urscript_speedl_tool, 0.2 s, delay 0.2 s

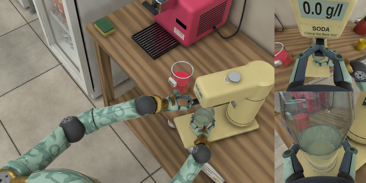R 244 1092 613, 17 23 96, 98 0 -18, 64, tips 0 -37 97, 0 38 97. L 176 938 592, 91 30 28, 29 0 -96, 0, tips 0 3 95, 0 -5 96. Camera 1179, -1 83 56, 100 1 0

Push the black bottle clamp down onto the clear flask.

speedl(in_tool([0.000, 0.000, 0.000, 0.00, 0.00, 0.00]), a=5) # right
rq_move(103) # right
set_thumb([0.000, 0.000, 0.000]) # right
set_index([0.000, 0.000, 0.000]) # right
speedl(in_tool([-0.055, -0.001, 0.016, 0.00, 0.00, 0.00]), a=5) # left
rq_move(255) # left
set_thumb([0.000, -0.030, -0.026]) # left
set_index([0.000, 0.030, -0.034]) # left
